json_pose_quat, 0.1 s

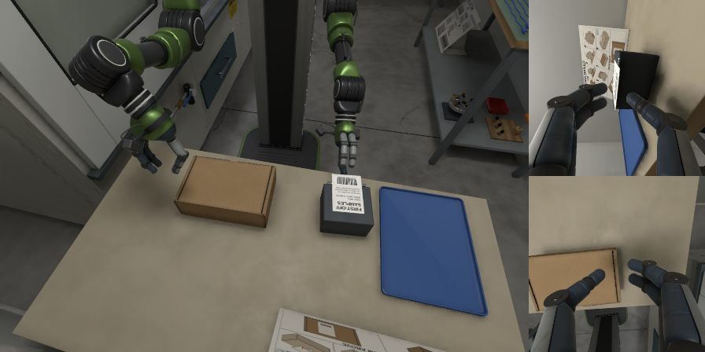R 670 -163 990, 19 -6 -98, -2 -100 6, 31, tips 0 -25 145, 12 23 147, -12 23 146. L 521 266 878, 100 5 -9, -9 0 -100, 27, tips 0 22 145, 12 -22 147, -12 -21 147. Base. Camera 993 152 1472, -56 -14 -82, -18 98 -4
{"right": {"position": [0.670, -0.163, 0.990], "rotation": [0.031, 0.995, -0.005, 0.096], "gripper": 0.031, "thumb": [0.000, -0.025, 0.145], "index": [0.012, 0.023, 0.147], "middle": [-0.012, 0.023, 0.146]}, "left": {"position": [0.521, 0.266, 0.878], "rotation": [0.489, -0.533, 0.508, -0.466], "gripper": 0.027, "thumb": [0.000, 0.022, 0.145], "index": [0.012, -0.022, 0.147], "middle": [-0.012, -0.021, 0.147]}, "base": [0.000, 0.000, 0.000]}

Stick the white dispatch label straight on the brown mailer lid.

{"right": {"position": [0.671, -0.163, 0.989], "rotation": [0.031, 0.995, -0.004, 0.095], "gripper": 0.032, "thumb": [0.000, -0.025, 0.146], "index": [0.012, 0.024, 0.147], "middle": [-0.012, 0.024, 0.147]}, "left": {"position": [0.523, 0.266, 0.877], "rotation": [0.489, -0.534, 0.509, -0.466], "gripper": 0.026, "thumb": [0.000, 0.023, 0.145]}}
